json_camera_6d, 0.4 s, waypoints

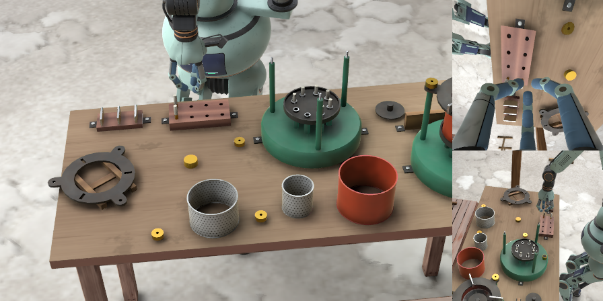R -90 -171 1949, 5 75 66, -31 64 -70, 16, tips 0 -16 147, 14 8 147, -14 9 146. Base. Camera 1289, -5 -75 -66
{"arm": {"position": [-0.090, -0.171, 1.949], "rotation": [0.948, 0.171, -0.269, -0.315, 0.636, -0.704], "gripper": 0.016, "thumb": [0.000, -0.016, 0.147], "index": [0.014, 0.008, 0.147], "middle": [-0.014, 0.009, 0.146]}, "base": [0.000, 0.000, 0.000]}

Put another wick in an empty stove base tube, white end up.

{"arm": {"position": [-0.137, -0.127, 1.998], "rotation": [0.948, 0.176, -0.264, -0.314, 0.639, -0.702], "gripper": 0.017, "thumb": [0.000, -0.016, 0.147], "index": [0.014, 0.008, 0.147], "middle": [-0.014, 0.008, 0.146]}, "base": [0.000, 0.000, 0.000]}
